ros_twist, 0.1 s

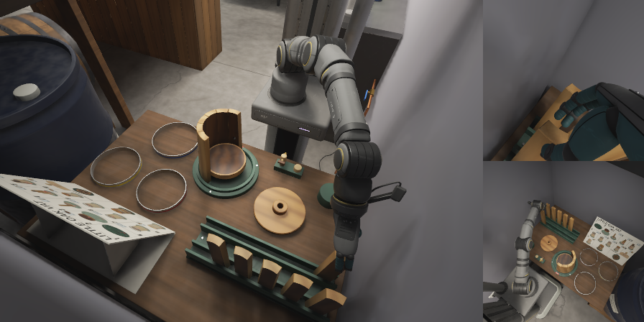R 624 311 1012, -12 26 -96, 99 0 -13, 32, tips 12 17 104, 20 61 105, 6 61 105. Base. Camera 892 181 1557, -57 -25 -78, -42 91 2

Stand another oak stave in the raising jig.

twist: {linear: {x: 0.002, y: 0.001, z: -0.039}, angular: {x: 0.00, y: 0.00, z: 0.00}}
gripper: {position: 0.032}
thumb: {thumb_x: 0.000, thumb_y: 0.000, thumb_z: 0.000}
index: {index_x: 0.000, index_y: 0.000, index_z: 0.000}
middle: {middle_x: 0.000, middle_y: 0.000, middle_z: 0.000}
cmd_vel: {linear: {x: 0.000, y: 0.000}, angular: {z: 0.00}}
